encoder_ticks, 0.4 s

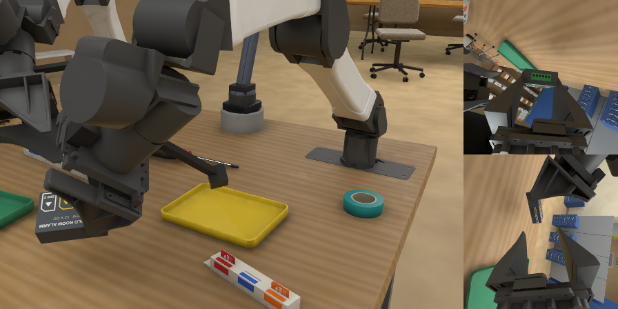R joints 26 34 80 10 70 81, 546 52 146, 54 65 -54, 40 36 84, 60. L joints 5 52 45 62 46 -27, 568 152 88, 20 -71 -67, 69 59 -42, 55. Camera 886 540 350, -78 -50 -37, -54 84 0
2347,2436,2963,2166,2841,2972,60,2104,2641,2555,2754,2573,1746,55

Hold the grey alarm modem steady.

2315,2354,3035,2176,2810,2952,75,2113,2712,2455,2834,2585,1506,45
